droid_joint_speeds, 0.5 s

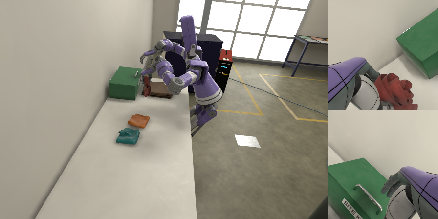R joints 111 65 -66 132 63 -75 52, 483 -170 283, 17 5 -98, 95 25 18, 60, tips 15 10 124, 21 84 125, 4 84 125, -12 85 122. L joints 117 67 -72 135 68 -88 66, 443 199 263, 0 0 -100, -100 1 0, 13, tips 15 -26 125, 22 -55 125, 3 -53 126, -13 -49 122. Torso joints 418. Base. Camera 290 1693 991, -1 -84 -54, -100 -5 9

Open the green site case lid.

[-0.35, 0.39, -0.03, 0.13, -0.46, 0.66, 0.01, 0.51, 0.000, 0.009, 0.000, 0.000, -0.009, 0.000, 0.000, -0.008, 0.000, 0.000, -0.010, 0.000, 0.00, 0.00, 0.00, 0.00, 0.00, 0.00, 0.00, 1.00, 0.000, 0.000, 0.000, 0.000, 0.000, 0.000, 0.000, 0.000, 0.000, 0.000, 0.000, 0.000, 0.000, 0.000, 0.000, 0.000]
